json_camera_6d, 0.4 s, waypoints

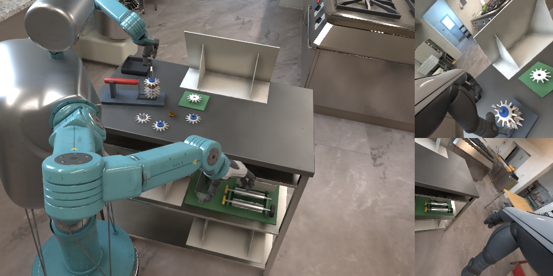R 55 143 923, -9 75 66, 88 -25 40, 96, tips 15 -12 123, 21 106 124, 4 106 125. L -231 -312 1411, -5 76 65, -23 62 -74, 34, tips 16 -13 109, 15 -80 110, 6 -44 74. Base. Camera 904, 9 -75 -66
{"right": {"position": [0.055, 0.143, 0.923], "rotation": [-0.465, -0.612, 0.640, 0.881, -0.250, 0.402], "gripper": 0.096, "thumb": [0.015, -0.012, 0.123], "index": [0.021, 0.106, 0.124], "middle": [0.004, 0.106, 0.125]}, "left": {"position": [-0.231, -0.312, 1.411], "rotation": [0.971, 0.189, -0.148, -0.235, 0.625, -0.745], "gripper": 0.034, "thumb": [0.016, -0.013, 0.109], "index": [0.015, -0.080, 0.110], "middle": [0.006, -0.044, 0.074]}, "base": [0.000, 0.000, 0.000]}

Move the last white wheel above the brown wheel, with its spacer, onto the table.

{"right": {"position": [0.055, 0.143, 0.923], "rotation": [-0.465, -0.612, 0.639, 0.881, -0.249, 0.402], "gripper": 0.096, "thumb": [0.015, -0.012, 0.123], "index": [0.021, 0.106, 0.124], "middle": [0.004, 0.106, 0.125]}, "left": {"position": [-0.240, -0.238, 1.473], "rotation": [0.971, 0.189, -0.146, -0.232, 0.605, -0.762], "gripper": 0.034, "thumb": [0.016, -0.013, 0.110], "index": [0.016, -0.080, 0.110], "middle": [0.006, -0.044, 0.074]}, "base": [0.000, 0.000, 0.000]}
